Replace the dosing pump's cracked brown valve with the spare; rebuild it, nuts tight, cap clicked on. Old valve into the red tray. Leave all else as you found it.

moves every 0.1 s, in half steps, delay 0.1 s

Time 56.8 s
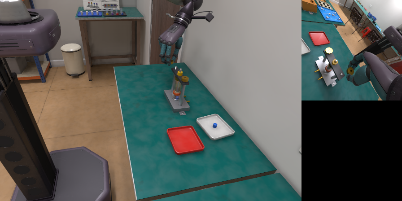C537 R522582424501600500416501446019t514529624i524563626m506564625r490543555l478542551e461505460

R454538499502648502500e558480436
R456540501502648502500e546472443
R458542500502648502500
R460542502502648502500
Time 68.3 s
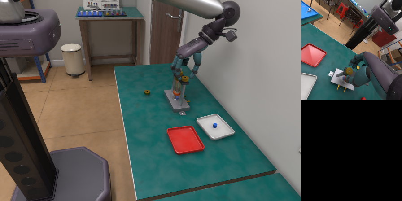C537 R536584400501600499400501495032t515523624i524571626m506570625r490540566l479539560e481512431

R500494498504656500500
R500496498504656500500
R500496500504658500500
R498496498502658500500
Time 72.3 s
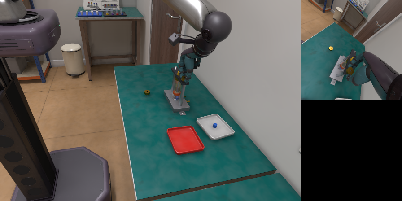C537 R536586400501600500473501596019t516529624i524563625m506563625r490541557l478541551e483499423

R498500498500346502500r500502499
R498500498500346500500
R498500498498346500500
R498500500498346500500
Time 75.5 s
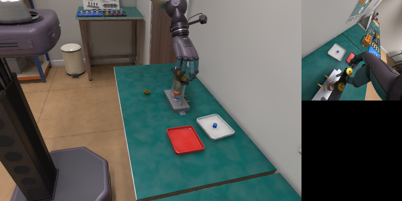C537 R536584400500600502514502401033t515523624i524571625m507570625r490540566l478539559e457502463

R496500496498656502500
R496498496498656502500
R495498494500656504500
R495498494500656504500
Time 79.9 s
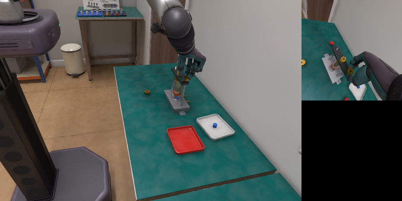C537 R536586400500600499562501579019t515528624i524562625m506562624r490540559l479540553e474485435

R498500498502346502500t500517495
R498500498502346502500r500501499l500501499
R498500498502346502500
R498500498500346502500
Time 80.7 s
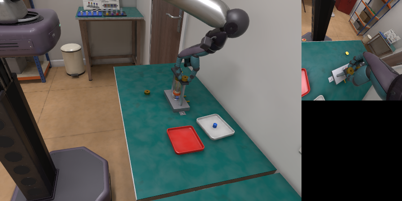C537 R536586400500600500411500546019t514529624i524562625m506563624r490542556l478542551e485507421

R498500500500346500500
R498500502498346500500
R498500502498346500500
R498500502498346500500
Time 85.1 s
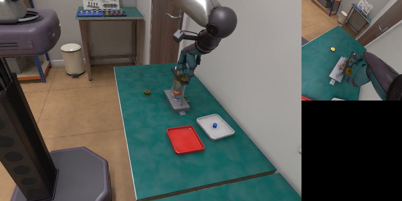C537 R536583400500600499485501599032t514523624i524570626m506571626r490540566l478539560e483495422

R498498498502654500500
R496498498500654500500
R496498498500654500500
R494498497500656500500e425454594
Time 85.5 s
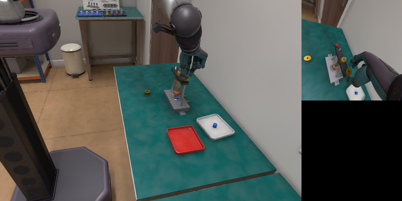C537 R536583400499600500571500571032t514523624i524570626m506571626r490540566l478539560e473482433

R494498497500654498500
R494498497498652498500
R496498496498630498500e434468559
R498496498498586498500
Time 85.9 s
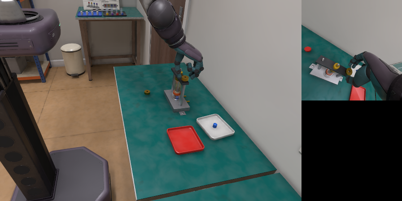C537 R536584400499600501600501506032t514523624i524570626m506571626r490540566l478539560e465477443

hold
hold
hold
hold
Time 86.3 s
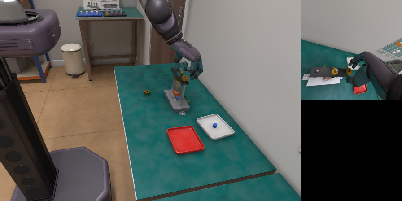C537 R536583400500600500598500478032t514523624i524570626m506571626r490540566l478539560e459474447

hold
R498508498t501505500i499494500m500494500
R498518498
R498518498i500493500m500494500
R498512498500496500500t500504500i500494500m500494500
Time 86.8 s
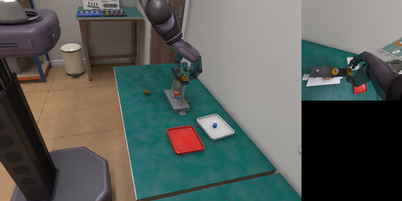C537 R536585400500600500598500478023t515527624i523565626m506565626r490540566l478539560e460476448

Rt500502499i500497499m500498499
R498502498500494500500t501509498i499495498m500496498r500500498l501500498
R496502498500494500500t501515496i499493497m500494497r500500497
R498500498500486500500t501516495i498492497m500493497r500500497l501500497
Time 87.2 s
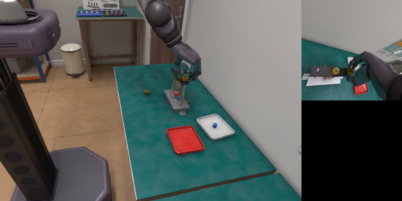C537 R536586400500600500598500481020t515528624i524563626m506564625r490540565l479539559e460477448

R498500498500450500500t501517495i498491497m499492497r500500497e523524492
R498500498500406500500r500500497l501500497
R500500498500372500500t501515496i499490497r500500497e566540441
R500500498502354500500r500500497l500500498
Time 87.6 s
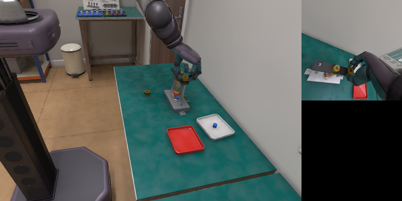C537 R536586400499600499600501510019t516529624i523563625m505563625r490540562l479539555e465480445

R498500496502348500500t501516495r500500497l500500498e577548410
R498500496502346500500
R496500496502346500500i499492498m501494498r500501498l500501498
R496500496502346500500
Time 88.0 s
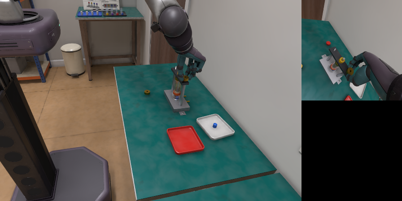C537 R536586400500600499562501579019t516528624i524562625m505562625r490540559l479539553e476487432

R496500496502346502500e549572431
R496500496502346502500t500517495r500501499l500501499
R496500496502346502500
R498500498500346502500
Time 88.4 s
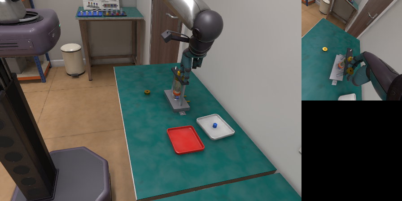C537 R536586400501600499494501600019t516528624i524562625m507562625r490541557l479540552e482495424

R498502498500346502500r499501499l500501500
R498502498500346502500e507554493
R498502498500346502500
R498500498500346500500
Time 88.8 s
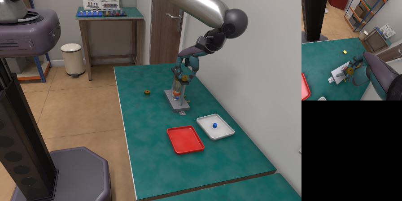C537 R536586400501600500416500555019t515528624i524562625m507563625r490542556l478542551e485506421

R498500500498346500500
R500500500498346500500
R500502500498346500500
R500500500498344502500e426502634
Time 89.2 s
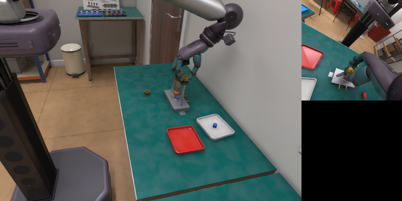C537 R536586400501600501403501476019t515528624i524562625m507563625r490542556l478542551e479509435

R500500500496344500500
R500500500496344500500
R498500500496344500500e394472620
R498500500498344500500
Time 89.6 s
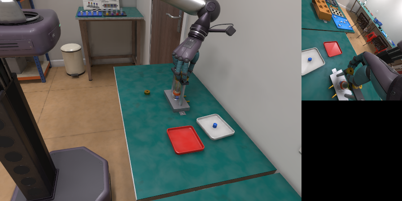C537 R536586400500600501451501413019t515529624i525562625m507563625r490542556l478542551e465506455

R498500500498344498500
R498500500498344498500
R496502498496348496500t502517495i498492497r500501499
R496502498496356496500t502515496i498493498m499494498
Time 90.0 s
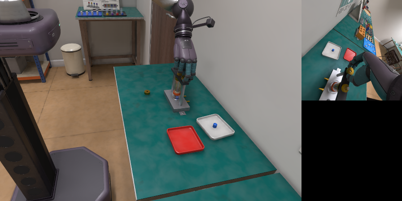C537 R536586400499600502522503402019t515529624i524562625m507563625r490542556l478542551e456497462

R496500500496392496500t501506498i499497499m500498499
R496498500498434496500t499499500i500501500m500501500r500499500
Rt498498500i501502500m501504500
Rt498496500i500504500m500505500
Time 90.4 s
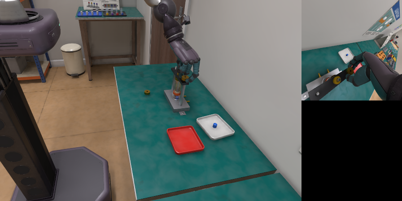C537 R536586400499600500577501436022t516527624i524564625m506563625r490543556l478542551e458472447

R498498500500496498500t499495500i500507500m500507500r500500503l501498502
Rt500497500i499507499r500499504l500499503
Ri499504500r500497505l500498506
Rt500501500i499500500r500499505l500499504
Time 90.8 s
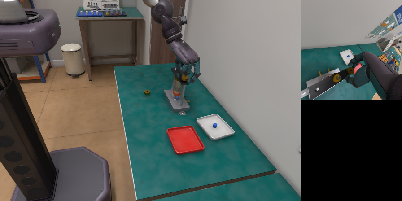C537 R536586400500600500579500439033t515523624i524571625m507571625r490541559l478541554e458472447

R500490498r500500504
R498480498500502500500i500499500m500499500r500501503l501500502
R498480498500532500500r500500502
R498486498500572500500r500500502e465612606
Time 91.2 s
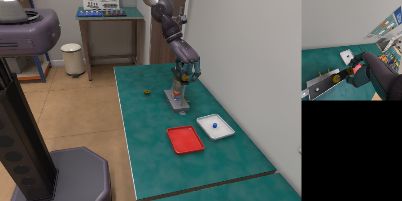C537 R536584400500600500579500438032t515523624i523570625m507571625r490541564l478539558e457472448

R500494502500608500500l500500501e468666620
R502494504500634500500
R500494502498646500500
R498496500498652500500
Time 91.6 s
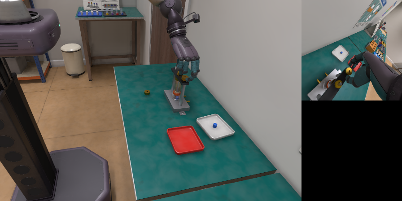C537 R536583400500600501534502406032t515524624i524570625m507570625r490541566l478539559e455496463

R496498498498654500500
R496500496498656502500
R496498496498656502500
R495498494500656504500
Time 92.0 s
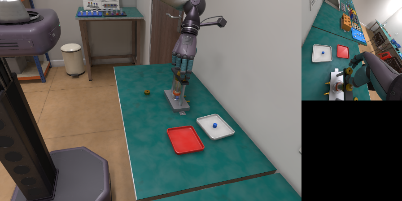C537 R536583400501600501454501411032t515524624i524570625m507570625r490541566l478539559e468508453

R495498494500656504500
R495496494502656504500
R495496494502656502500
R497496494502656502500e546474381
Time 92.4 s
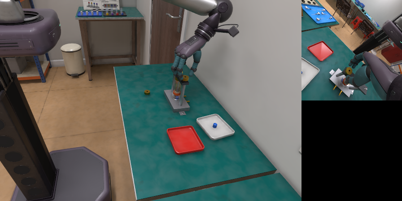C537 R536583400501600499403501475032t515524624i524570625m507570625r490541566l478539559e481510433

R498496496502656502500
R500494498504656502500
R500494498504656500500
R500494498504656500500
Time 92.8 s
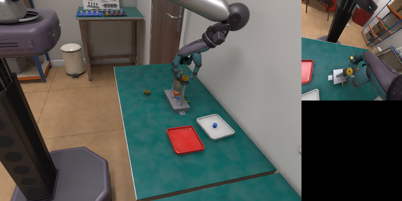C537 R536583400500600499416501555032t515524624i524570625m507570625r490541566l478539559e484504421

R500496498502656500500
R498498498502656500500
R498498498502656500500
R498498498502656500500
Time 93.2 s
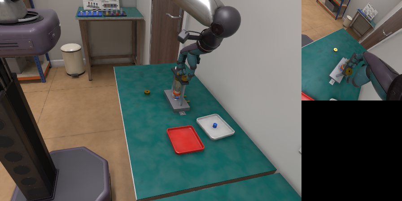C537 R536583400500600499485501599032t515524624i524570625m507570625r490541566l478539559e481492423

R498496498502654498500
R496496498500654498500
R496498496500654500500e433444587
R494498497500654500500
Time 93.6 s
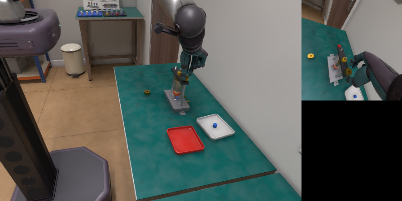C537 R536583400500600500563500578032t515524624i524570625m507570625r490541566l478539559e473481433

R496498496500654500500
R496498496498652500500e420464585
R496498496498630498500
R496496498498586498500
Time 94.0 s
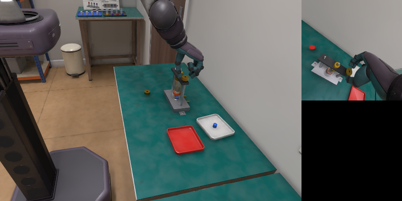C537 R536583400499600501599501516032t515524624i524570625m507570625r490541566l478539559e464477443

hold
R500498498498516498500
hold
hold
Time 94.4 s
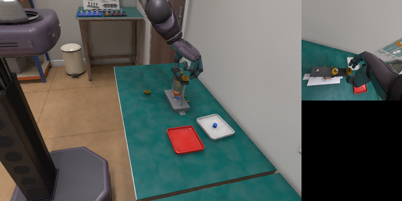C537 R536583400500600501598500478032t515524624i524570625m507570625r490541566l478539559e459474447

hold
R500508498t500504500i500496500m500496500
R500516498
R498516498500498500500t500504500i500495500m500496500
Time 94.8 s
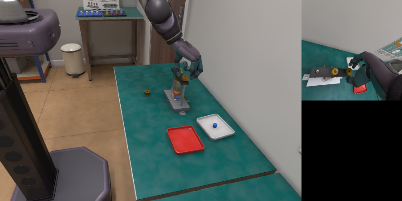C537 R536584400500600500598500478028t515525624i524568625m507568625r490541566l478539559e459475448

R498510498500496500500t500503500i500495500m500496500
R498502498500494500500t500503500i500495500m500496500
R498500498500494500500t500498500i500498500m500501500
R498500498500494500500t500504499i500498499m500499499
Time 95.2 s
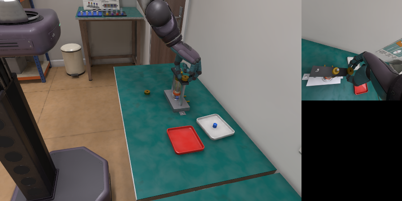C537 R536585400500600500598500480022t515527624i524564626m507565625r490541566l478539559e460476448

R498502498500486500500t501510497i499496498m500496498r500500497l501500498
R498502498500450500500t501512497i499494498m499495498
R500500498500406500500t500508498i499495499m500496499r500500497l501500497e545534467
R500500498500370500500t500508498m500496499r500500497
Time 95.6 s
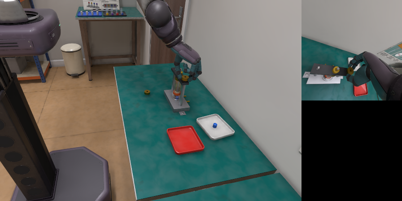C537 R536586400500600500600500494020t515529624i524564625m506564624r490540563l479539557e463478447

R500500498502352500500t500510498i499494499m500496499l501500498e576544422
R498500498502346500500t501512497i499494498m500496499r500500497l500500498
R498500496502344500500t501514497l500500498
R496500496502344500500r500501497l500500498
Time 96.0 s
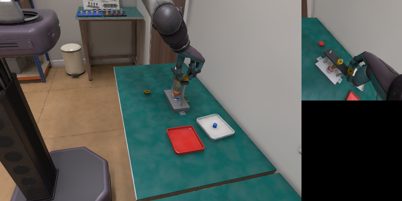C537 R536585400500600499576501565020t515527624i523562625m506563624r490540560l479540554e474485435

R496500496502344500500i500496499l500501498e556566422
R498500496502344502500t499514496r500501498
R498500498502344502500
R498500498502344502500i499494498r500501498l500501499
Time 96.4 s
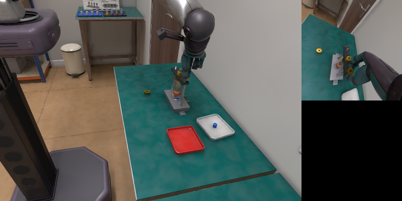C537 R536585400501600499502501600020t516528624i524563625m506563624r490541558l479540552e482495424

R498500498500344502500
R496500498500344502500
R498500498500344502500e508556497
R498500500500344502500
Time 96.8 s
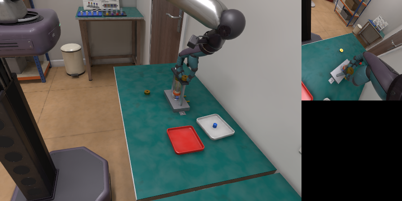C537 R536585400501600500427501569019t514529624i524563625m506564625r490542556l478541551e485505421

R498500500500344502500t502512497m500494498r499501499
R498500500498344500500
R498500502498344500500
R498500500498344500500
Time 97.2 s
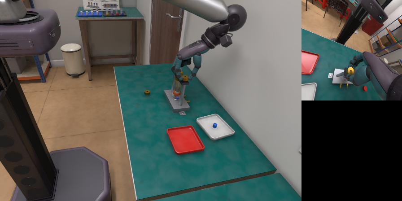C537 R536585400501600501400501492019t514529624i524563625m507564625r490543556l478541551e481509431

R500500500498344500500
R500500500496342500500
R498498500496350500500
R498490500496388500500
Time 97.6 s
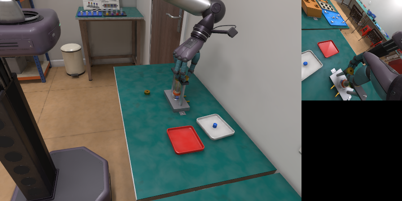C537 R536586400501600502438502421019t515529624i524563625m507564624r490543556l478541551e469506451

R498482498496434500500
R498474498
R498470498
hold
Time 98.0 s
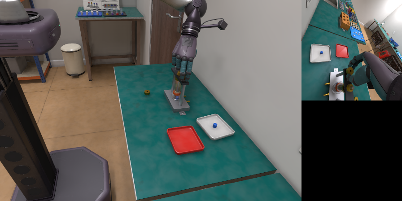C537 R536583400500600501472500404019t515529624i524563625m507564625r490543556l478541551e462502458

R500486498
hold
hold
hold
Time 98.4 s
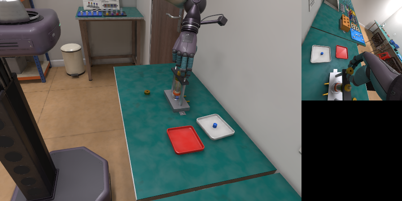C537 R536581400500600500473500404019t515529624i524563625m507564625r490543556l478541551e462501458

hold
hold
R481492496500542500500
R465488496500586500500
R447496493500624500500
